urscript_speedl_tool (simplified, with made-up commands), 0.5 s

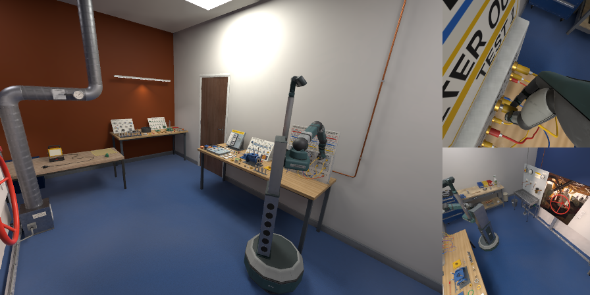R 1136 651 1965, -14 74 66, 42 65 -64, 2, tips 15 35 124, 16 58 126, 7 45 63. Base. Camera 1711, 2 28 96, 100 -5 0

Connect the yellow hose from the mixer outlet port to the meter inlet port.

speedl(in_tool([0.005, -0.002, -0.001, 0.00, 0.00, 0.00]), a=5)
rq_move(255)
set_thumb([0.000, 0.000, 0.000])
set_index([0.000, 0.000, 0.000])
set_middle([0.000, 0.000, 0.000])
set_base([0.000, 0.000, 0.000])
